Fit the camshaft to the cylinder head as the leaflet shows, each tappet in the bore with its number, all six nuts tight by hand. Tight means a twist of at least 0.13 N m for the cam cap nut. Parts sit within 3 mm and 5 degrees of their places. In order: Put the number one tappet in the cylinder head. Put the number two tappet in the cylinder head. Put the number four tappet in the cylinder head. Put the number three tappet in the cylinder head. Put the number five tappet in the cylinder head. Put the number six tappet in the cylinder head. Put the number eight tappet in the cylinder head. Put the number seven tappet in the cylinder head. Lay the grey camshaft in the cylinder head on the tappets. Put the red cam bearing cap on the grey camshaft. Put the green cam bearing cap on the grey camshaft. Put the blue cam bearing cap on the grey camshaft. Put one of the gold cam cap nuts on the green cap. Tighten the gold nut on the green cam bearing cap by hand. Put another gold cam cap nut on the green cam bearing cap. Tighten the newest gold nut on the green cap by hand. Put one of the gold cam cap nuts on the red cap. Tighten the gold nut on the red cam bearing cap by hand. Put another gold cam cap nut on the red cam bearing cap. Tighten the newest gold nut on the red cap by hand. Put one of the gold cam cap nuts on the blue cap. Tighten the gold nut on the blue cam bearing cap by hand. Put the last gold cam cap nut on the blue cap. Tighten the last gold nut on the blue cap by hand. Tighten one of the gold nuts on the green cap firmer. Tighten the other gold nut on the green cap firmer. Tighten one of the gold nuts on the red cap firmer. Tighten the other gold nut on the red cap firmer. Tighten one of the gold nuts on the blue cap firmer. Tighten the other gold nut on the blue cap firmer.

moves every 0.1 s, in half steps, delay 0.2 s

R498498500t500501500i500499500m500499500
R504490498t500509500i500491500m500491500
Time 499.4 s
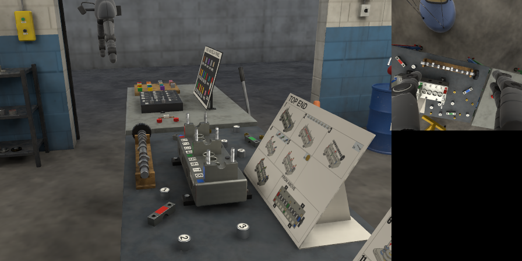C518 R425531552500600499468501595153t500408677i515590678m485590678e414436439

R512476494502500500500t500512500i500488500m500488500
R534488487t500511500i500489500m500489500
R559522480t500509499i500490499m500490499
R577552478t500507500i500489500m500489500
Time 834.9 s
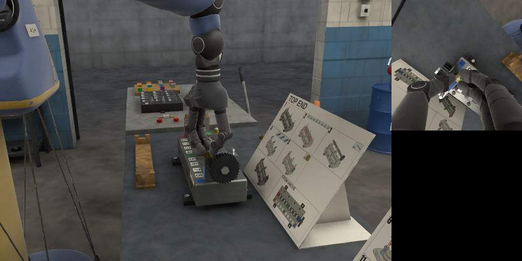C518 R506583465500600500433500575004t500486675i515513677m485512677e426464398

R494498500500600502500e500512496
R494498502500600502500t500503499i500499499m500498499
R494498504500598500500m500497499
R494498504502598500500e498512496
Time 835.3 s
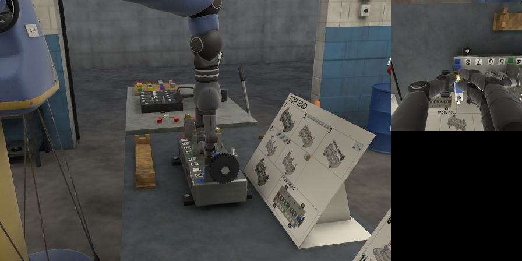C518 R505583465500600500500500600004t500487676i515513677m485513677e425466397

R494498504502600500500i500499500
R494498504500600500500
R494498504500598500500e500512498
R496496504502592500500m500498499
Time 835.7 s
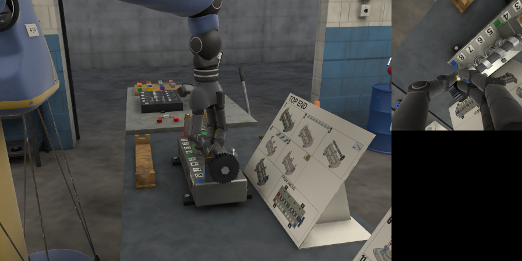C518 R504583465500600500567500575003t500487675i515512677m485512677e425468396

R498494504502560500500t500501500m500499500
R500492502t500499500i500501500m500501500
R500492502t500497500i500503500m500502500
Rt500496500i500505500m500504500
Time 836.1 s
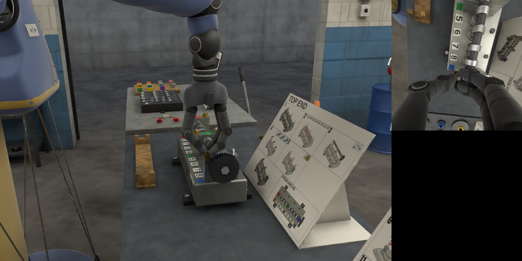C518 R504582466500600500597500523003t500487675i515512677m485513677e425470396

Rt500495500m500505500
Rt500496501i500504501
R498494504t500494501i500505501m500505500
R498476506t500494501i500506501m500505501e502478506
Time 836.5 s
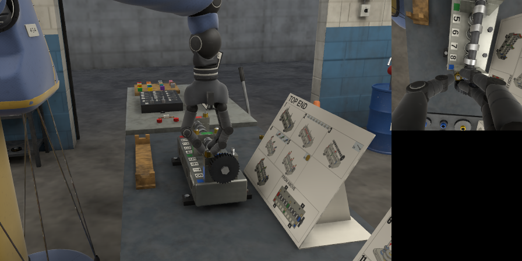C518 R504582466500600500598500522010t500483675i515516677m485516677e425470396

R502460514498496500500e506460512
R515456540498484500500e527456529
R526470567500472500500e549466547
R537492585500466500500m500501500
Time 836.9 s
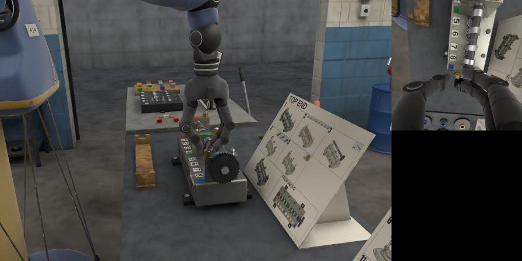C518 R505578467500600500597500523022t500477677i515521678m485521678e426465397

R539512591500462500500
R539520593500460500500
R539518593500462500500e570496572
R537518593500462498500e566496574
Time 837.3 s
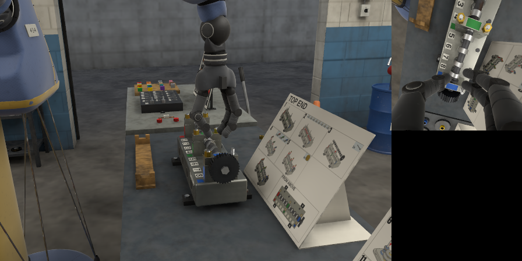C518 R512576483500600500589500545024t500476677i515522678m485522678e438460409

R539518595500462498500e562500572
R539520593500462498500e562504578
R541520593502462498500e560506582
R539520593502462500500
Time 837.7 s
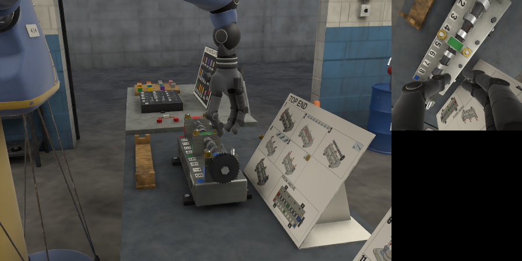C518 R520581502500600499573501568024t500476677i515522678m485523678e453458425

R537518593500462498500
R539518593500460498500e550524581
R539520593500460498500e549526585
R539520593500462498500e545520589
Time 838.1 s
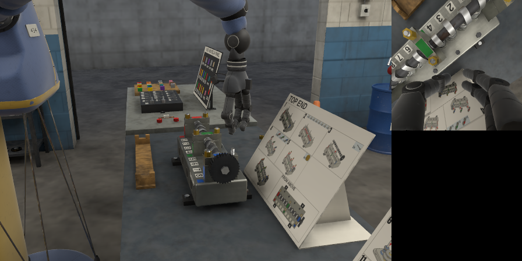C518 R529586522499600499551501586024t500476677i515522678m485523678e465459443

R539518593502462498500e541514593
R539518593502462498500e537512595
R539520593500462498500
R539520593500462498500
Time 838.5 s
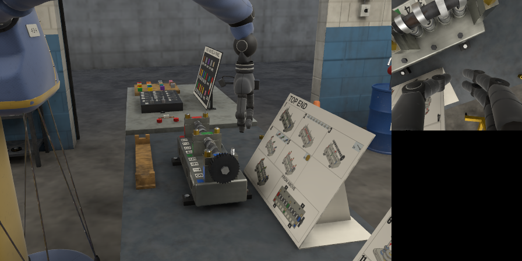C518 R538591541499600500524501597024t500476677i515522678m485523678e475462462

R539520593500462498500
R539518593500462498500
R537520593500462498500e519522611
R539520593500462498500e513520616
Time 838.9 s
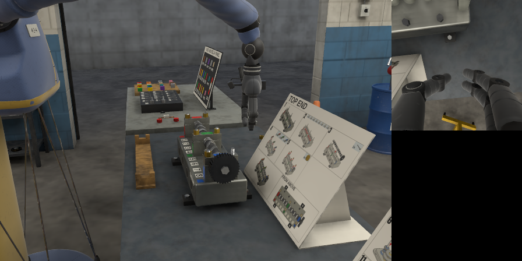C518 R547596561499600500496500600024t500476677i515522678m485523678e481465484

R539520593500462498500e510526620
R539520593500462498500e504530620
R539520591500462498500e501548618
R539522591500462498500e497566616
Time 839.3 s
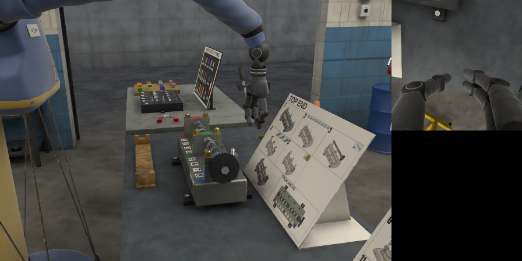C518 R556600580499600499468500595024t500476677i515522678m485523678e484469509

R537530585500464498500e493576618
R528544565500472498500e489580606
R517552544500482498500e486586582
R507548520
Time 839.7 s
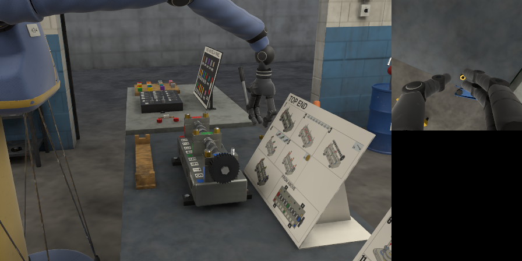C518 R564606599499600500443500582024t500476677i515522678m485523678e483480533

R500536506500498496500
R498516498
hold
R498496500
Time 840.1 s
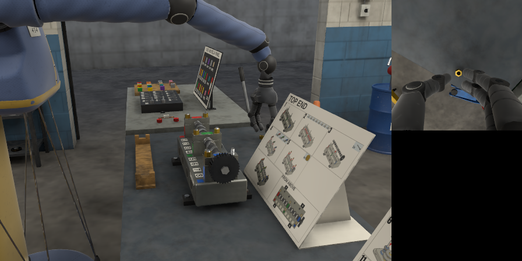C518 R567616605499600500437500577024t500476677i515522678m485523678e482491544

R498498502500500500500
hold
hold
hold
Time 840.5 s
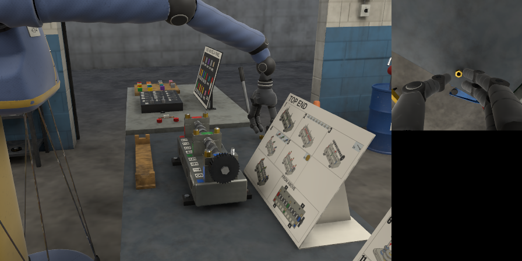C518 R567617605500600500436500577024t500476677i515522678m485523678e482492544

hold
R496496498
hold
R496496498
